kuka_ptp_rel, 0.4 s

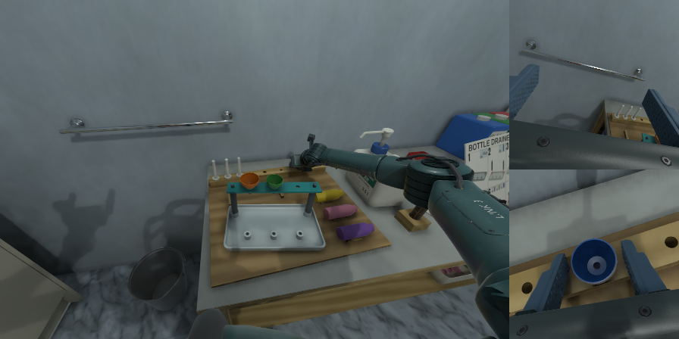R joints 78 38 -98 58 -125 35 49, 724 -346 57, 72 -9 -69, -11 -99 1, 56. L joints 54 81 22 139 -94 89 48, 322 315 525, 98 -11 -17, -10 -99 7, 110. Torso joints 350. Base. Head -12 36. Camera 115 -18 514, 79 -17 -59, -21 -98 0

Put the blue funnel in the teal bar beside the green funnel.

R: PTP_REL {A1 -0.04, A2 0.00, A3 0.03, A4 -0.01, A5 -0.07, A6 -0.13, A7 0.10}
R: GRIP(37.1)
